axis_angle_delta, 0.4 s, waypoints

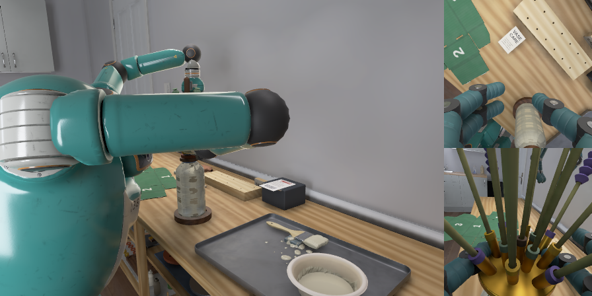R 302 283 256, -12 98 -16, 98 14 15, 71, tips 0 -38 145, 12 67 147, -12 34 146. L 351 508 322, -1 0 -100, 92 -40 -1, 30, tips 0 24 146, 12 -22 147, -12 -23 147. Base. Camera 211 -711 447, 20 96 -21, 98 -21 -3

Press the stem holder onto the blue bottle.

right position: 0.0 -0.1 0.4; rotation: -0.97 0.03 0.23 1.6; gripper: 5.5; thumb: 0.0 1.2 -0.2; index: 0.0 0.1 0.0; middle: 0.0 -1.5 -0.1
left position: 0.1 0.1 0.1; rotation: -0.57 -0.82 0.07 0.1; gripper: 3.0; thumb: 0.0 0.0 0.0; index: 0.0 0.0 0.0; middle: 0.0 0.0 0.0
base: 0.0 0.0 0.0
